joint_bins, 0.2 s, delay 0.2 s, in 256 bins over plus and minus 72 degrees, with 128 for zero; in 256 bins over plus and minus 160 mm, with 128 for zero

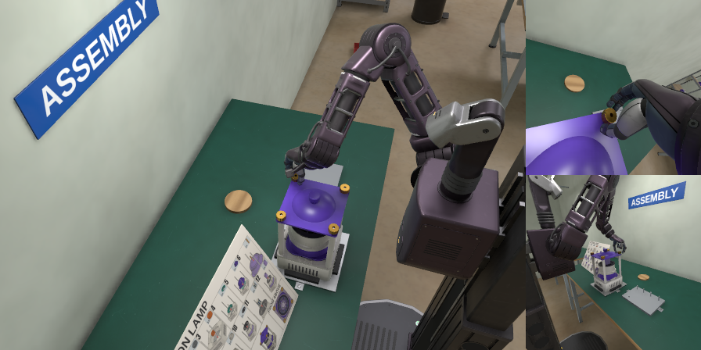R joints 147 13 -136 128 100 -69 138, 410 -91 256, 0 0 -100, 68 -73 0, 30, tips 11 17 104, 20 59 106, 6 60 106, -8 34 48, -19 35 43. Torso joints 647. Base. Camera 213 659 1124, 24 -62 -74, -95 -32 -3

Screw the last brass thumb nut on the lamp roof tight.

119 152 136 133 113 137 85 100 128 128 128 128 128 128 128 128 128 128 128 128 128 128 129 128 128 128 128
